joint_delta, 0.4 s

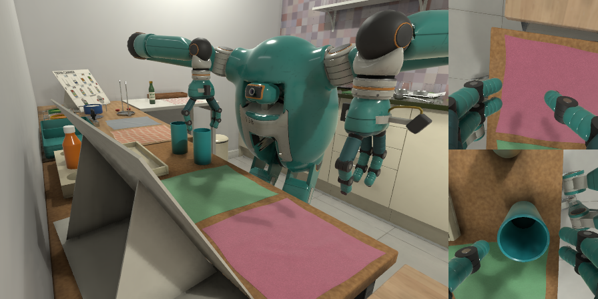R joints 107 64 -73 137 -82 86 114, 325 -118 935, 0 0 -100, -96 29 0, 75, tips 0 -46 146, 12 46 147, -12 47 147. L joints 90 94 -67 103 -79 86 20, 469 395 939, 0 -1 -100, 98 -20 0, 45, tips 0 31 145, 12 -30 147, -12 -30 147. Torso joints 427. Base. Camera 947 482 1138, -74 -60 -32, -63 78 1

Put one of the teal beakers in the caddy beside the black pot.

R456487471505433482510491t500502500i500492500m500492500 L500500500500500500500501t500500500i500500500m500500500 B500500500
